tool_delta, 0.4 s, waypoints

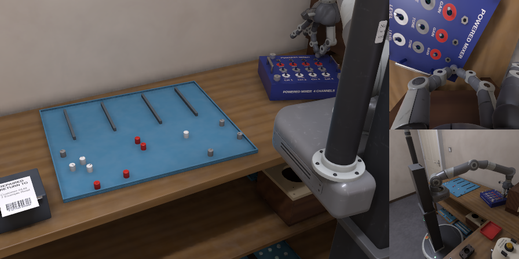R 457 647 1536, 0 100 0, -42 0 91, 9, tips 0 -17 176, 30 124 158, 0 15 178, -30 125 157. Base. Camera 1549, 0 55 84, 100 0 0

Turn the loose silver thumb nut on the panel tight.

R500500494500500444498t500500500i500501499m500499500r500500500 B500500500
